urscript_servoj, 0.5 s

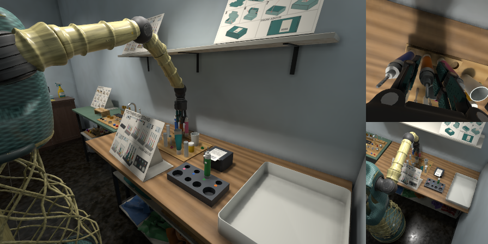R joints 108 -2 8 66 -11 -43 18, 926 -138 933, 0 0 -100, -11 -99 0, 37. Torso joints 812. Base. Camera 7 -945 1335, 72 62 -32, 65 -76 -2
servoj([1.8906, -0.0271, 0.1399, 1.1441, -0.1852, -0.7523, 0.3164])
rq_move(170)
set_torso([0.812])
set_base([0.000, 0.000, 0.0000])

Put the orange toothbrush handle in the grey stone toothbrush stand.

servoj([1.8813, -0.0281, 0.1391, 1.1369, -0.1851, -0.7482, 0.3162])
rq_move(254)
set_base([0.000, 0.000, -0.0003])
